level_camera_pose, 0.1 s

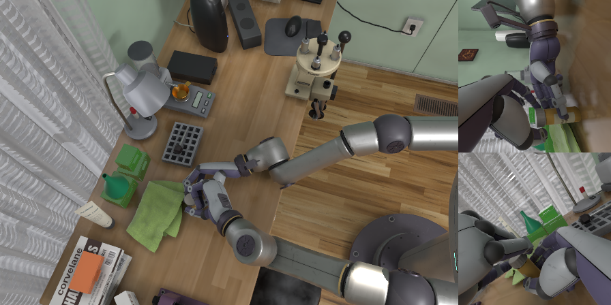R -168 985 296, -51 27 -81, -85 -3 52, 23, tips 17 31 137, 24 70 138, 6 70 138, -11 28 71. L -171 940 289, -81 57 13, -4 17 -98, 12, tips 16 -25 137, 25 -75 139, 6 -32 79, -11 -28 71. Camera 1025, -7 91 41, 100 7 0
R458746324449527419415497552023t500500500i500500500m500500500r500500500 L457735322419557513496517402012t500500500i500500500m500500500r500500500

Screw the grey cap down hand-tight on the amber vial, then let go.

R458746324449527419415497552008t500520494i499491497m500488495 L457735323422563500513516402017t500501500i500497500m500498510r500499512
